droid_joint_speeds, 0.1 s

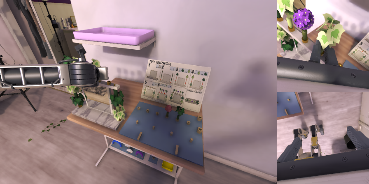R joints 140 56 -110 96 -60 110 -140, 387 -300 413, 0 0 -100, 0 -100 0, 110. L joints 101 73 -103 128 26 -85 -88, 496 373 285, 77 47 -43, 51 -86 -1, 11. Torso joints 346. Base. Head 21 35. Camera 122 32 516, 77 29 -57, 36 -93 0

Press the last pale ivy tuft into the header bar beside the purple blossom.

[0.00, 0.00, 0.00, 0.00, 0.00, 0.00, 0.00, 0.00, -0.09, 0.00, -0.05, 0.00, -0.11, 0.03, 0.08, 0.94, 0.000, 0.000, 0.000, 0.00, 0.00, 0.00]
